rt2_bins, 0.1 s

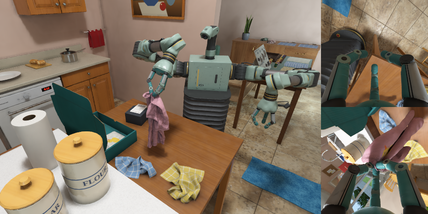R 620 -268 360, 59 -32 -74, 9 94 -33, 2, tips 0 -6 146, 11 6 140, -5 8 147. L 434 278 130, 0 0 -100, 86 50 0, 36, tips 0 26 146, 23 -13 147, -23 -13 147. Base. Camera 1339 -107 710, -85 -16 -50, -17 99 -1

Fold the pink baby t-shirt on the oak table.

0 131 136 128 128 129 131 200 128 128 128 128 128 128 128 128 128 128 128 128 128 128 128 189 128 128 128 128 128 128 128 128 128 129 130 124
